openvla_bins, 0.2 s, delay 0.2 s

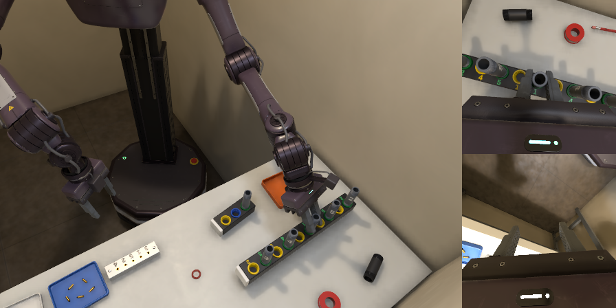R -351 133 880, 16 69 70, 35 -71 62, 66. L 210 176 810, 36 85 39, -70 52 -49, 20. Camera 820, 7 -64 -77

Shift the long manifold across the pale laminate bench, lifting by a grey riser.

128 128 128 128 128 128 154 127 122 120 128 128 130 0
